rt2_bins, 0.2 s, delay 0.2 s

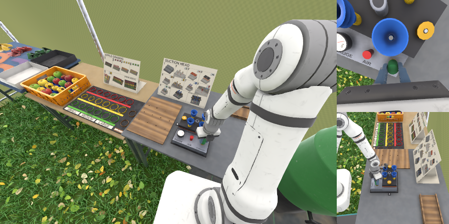R 375 73 85, 0 0 -100, 41 -91 0, 25. Base. Camera -3 172 737, 62 19 -76, 29 -96 0

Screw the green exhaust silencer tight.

0 128 128 128 128 128 128 162 128 128 128
